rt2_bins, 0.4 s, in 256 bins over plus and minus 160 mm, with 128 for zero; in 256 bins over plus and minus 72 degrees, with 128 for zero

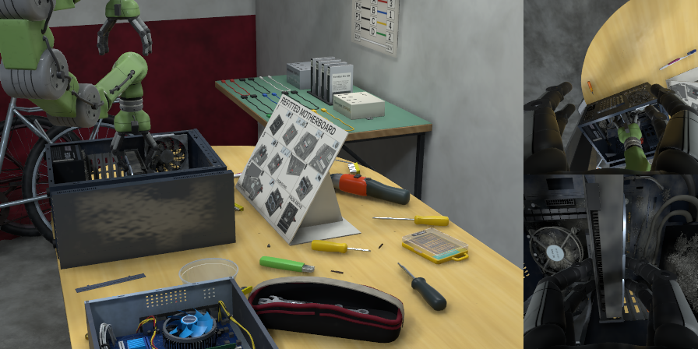R 499 25 124, -4 0 -100, -84 54 3, 38, tips 19 -29 146, 18 24 147, -18 28 147, -18 -29 146. L 660 231 384, 0 0 -100, 56 -83 0, 112, tips 19 64 146, 18 -64 147, -18 -64 146, -18 64 147. Base. Camera -665 -1481 759, 70 63 -34, 66 -75 -2

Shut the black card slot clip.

0 125 124 156 128 128 128 139 128 126 128 128 130 128 128 129 128 128 127 128 128 128 128 128 128 128 27 128 128 128 128 128 128 128 128 128 128 128 128 128 128 128
